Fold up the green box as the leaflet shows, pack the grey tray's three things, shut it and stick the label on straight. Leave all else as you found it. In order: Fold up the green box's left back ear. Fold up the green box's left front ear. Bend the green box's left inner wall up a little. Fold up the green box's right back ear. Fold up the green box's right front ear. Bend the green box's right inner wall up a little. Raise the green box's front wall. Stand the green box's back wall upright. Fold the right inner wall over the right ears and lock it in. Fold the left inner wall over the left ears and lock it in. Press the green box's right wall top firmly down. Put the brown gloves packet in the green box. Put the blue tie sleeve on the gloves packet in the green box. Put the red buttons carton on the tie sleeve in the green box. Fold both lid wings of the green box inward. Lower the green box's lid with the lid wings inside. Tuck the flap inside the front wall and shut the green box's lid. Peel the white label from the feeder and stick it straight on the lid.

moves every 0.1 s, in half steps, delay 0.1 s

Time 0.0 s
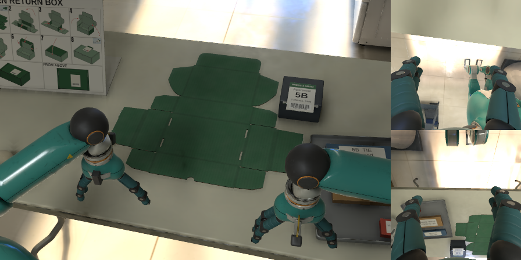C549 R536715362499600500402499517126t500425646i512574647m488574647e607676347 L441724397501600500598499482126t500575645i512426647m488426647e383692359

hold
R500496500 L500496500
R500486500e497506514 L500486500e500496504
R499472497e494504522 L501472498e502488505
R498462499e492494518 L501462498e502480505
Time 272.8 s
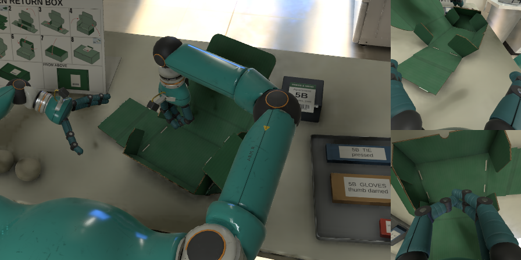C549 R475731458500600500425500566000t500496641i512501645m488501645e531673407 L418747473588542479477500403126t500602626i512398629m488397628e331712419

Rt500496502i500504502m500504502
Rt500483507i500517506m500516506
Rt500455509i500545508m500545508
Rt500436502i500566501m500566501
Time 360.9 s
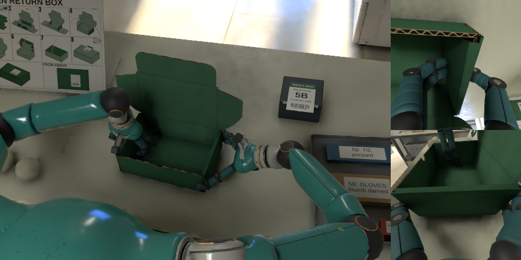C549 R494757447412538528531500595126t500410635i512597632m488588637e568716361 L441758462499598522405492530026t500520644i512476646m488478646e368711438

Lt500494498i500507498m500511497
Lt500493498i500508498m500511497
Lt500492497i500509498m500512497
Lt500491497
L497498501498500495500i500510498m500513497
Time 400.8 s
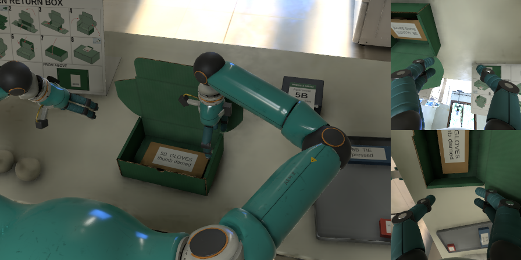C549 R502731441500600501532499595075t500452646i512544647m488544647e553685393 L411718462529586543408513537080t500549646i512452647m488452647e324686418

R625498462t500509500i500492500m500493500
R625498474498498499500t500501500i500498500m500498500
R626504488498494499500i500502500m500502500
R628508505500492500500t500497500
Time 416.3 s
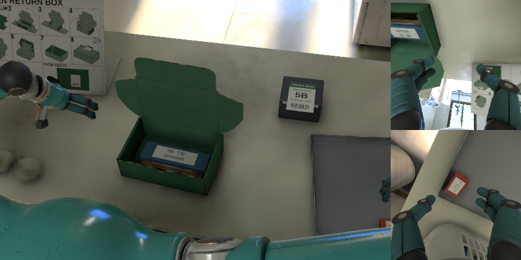C549 R605743393500600500450500587079t500451645i512548647m488547646e577664327 L411718462529586543408513537080t500549646i512452647m488452647e324686418

R500526500499418502500
R500526500499418502500
R499524502500424500500
R500514500500454500500
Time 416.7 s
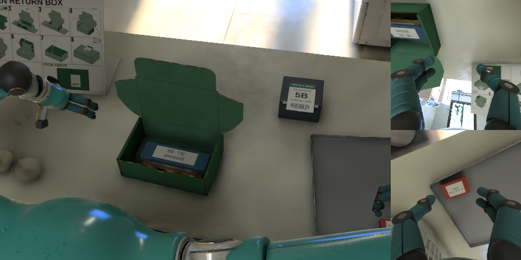C549 R605749394500600500409500540079t500451645i512548647m488547646e577666328 L411718462529586543408513537080t500549646i512452647m488452647e324686418

R500504500
R500500500500498500500
hold
hold
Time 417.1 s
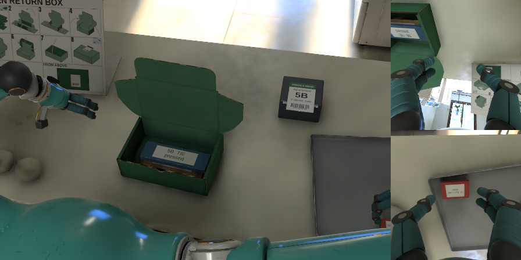C549 R605751394500600500402500520079t500451645i512548647m488547646e578667329 L411718462529586543408513537080t500549646i512452647m488452647e324686418

R499518502
R497536501
R497538501
R500528500
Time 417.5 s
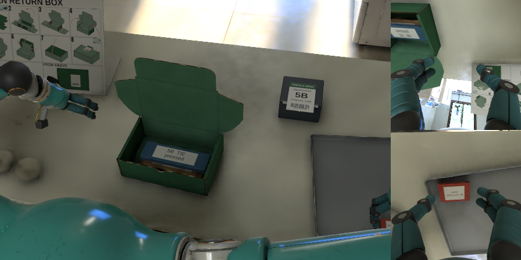C549 R605756394500600500402500521079t500451645i512548647m488547646e578669329 L411718462529586543408512537080t500549646i512452647m488452647e324686418

R500522500
R498520499
R500514500
hold
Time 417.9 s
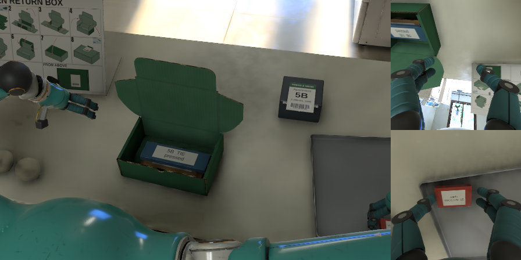C549 R605761394500600500402500521079t500451645i512548647m488547646e578672330 L411718462529586543408513537080t500549646i512452647m488452647e324686418

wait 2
Rt500509500i500492500m500491500
Rt500513500i500488500m500488500
Ri500488500m500488500
Rt500499500i500501500m500499500
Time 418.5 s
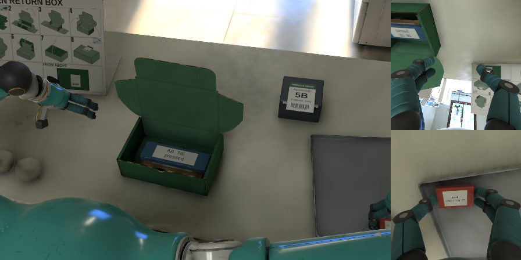C549 R605761394500600500402500521068t500457646i512542647m488542647e578672330 L411718462529586543408513537080t500549646i512452647m488452647e324686418

Rt500506500i500497500m500496500
Rt500513498i500492499m500491499
Rt500518497i500488498m500488498
Rm500487498
R503500499t500518497i500486498m500484498
hold
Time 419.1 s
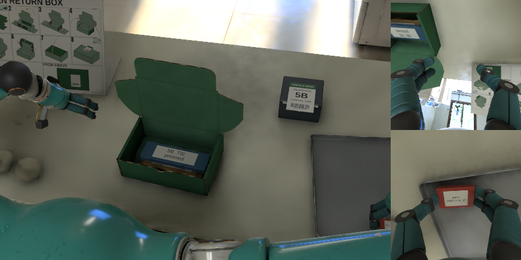C549 R605761394500600500402500521064t500459645i512541646m488541646e578672330 L411718462529586543408513537080t500549646i512452647m488452647e324686418

Rm500485498
R503500499
hold
hold
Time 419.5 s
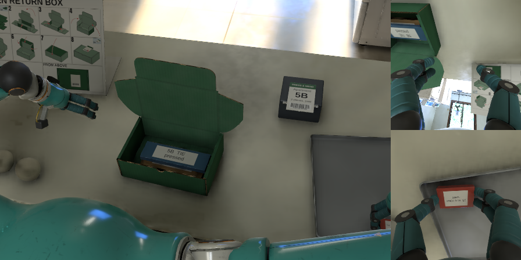C549 R606761394500600500402500521064t500459645i512540646m488540646e579672331 L411718462529586543408513537080t500549646i512452647m488452647e324686418

hold
hold
R500476500
R500450500
R499426502
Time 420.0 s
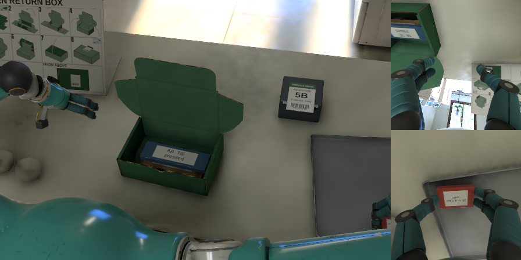C549 R606757394500600500402500521064t500459645i512540646m488540646e578671330 L412718462529586543408512537080t500549646i512452647m488452647e324686418

R499410502
R500400500
R500402500
R500438500
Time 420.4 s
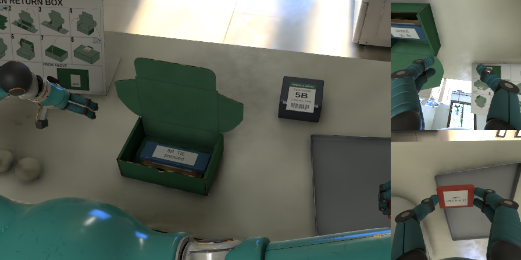C549 R606737394500600500402500521064t500459645i512540646m488540646e576663327 L411718462529586543408512537080t500549646i512452647m488452647e324686418

R500480500
hold
hold
hold
hold
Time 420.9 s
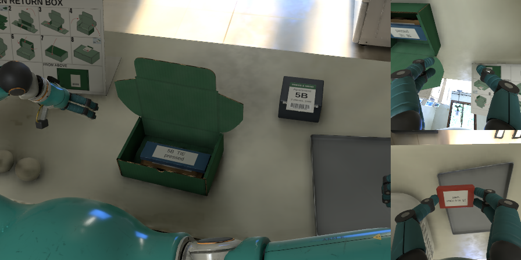C549 R606732394500600500402500521064t500459645i512540646m488540646e576661326 L411718462529586543408512537080t500549646i512452647m488452647e324686418

R451500523500502500500
R399502544
R381500552500502500500
R384500552500504500500
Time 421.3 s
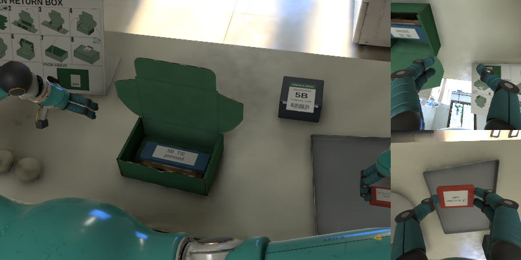C549 R591732400500600500402500522064t500459645i512540646m488540646e576662327 L411718462529586543408512537080t500549646i512452647m488452647e324686418

R385502550
R385500553500502500500e509538549
R384500552500504500500
R384500552
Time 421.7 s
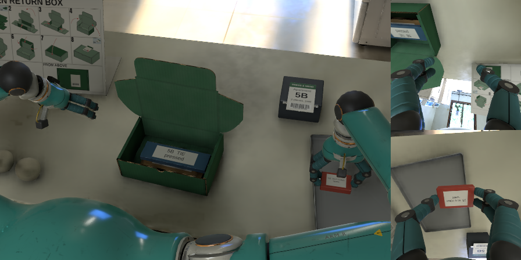C549 R565732411501600500403501524064t500459645i512540646m488540646e578669335 L411718462529586543408512537080t500549646i512452647m488452647e324686418

R384502552502502501500
R384500552502502501500
R384500552499504502500
R385502553
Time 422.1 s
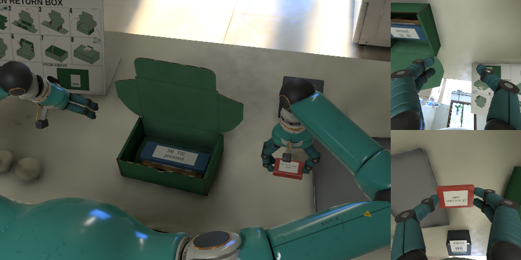C549 R539732422500600500403500526064t500459645i512540646m488540646e577680354 L411718462529586543408512537080t500549646i512452647m488452647e324686418

R385500553502502501500e454526603
R385500550502502501500
R385500550502504501500
R384502552e426502594
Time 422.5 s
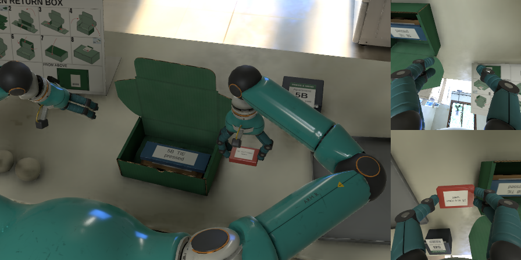C549 R513732433500600500404500528064t500459645i512540646m488540646e566687377 L411718462529586543408512537080t500549646i512452647m488452647e324686418

R384500552500502500500e420486588
R386498551502502501500e416490579
R387500549502502501500e409498573
R394504546502502501500
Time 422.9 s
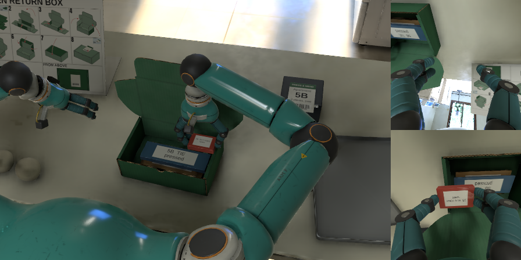C549 R488732444500600500405500530064t500459645i512540646m488540646e549687397 L411718462529586543408512537080t500549646i512452647m488452647e324686418

R417522538502502501500
R441540527502502501500
R469558515
R487568507
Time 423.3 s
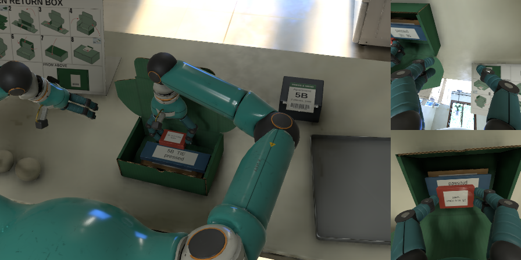C549 R471738451500600500405500532064t500459645i512540646m488540646e532689407 L411718462529586543408512537080t500549646i512452647m488452647e324686418

R497556501
R500538500
R500530500
R500528500
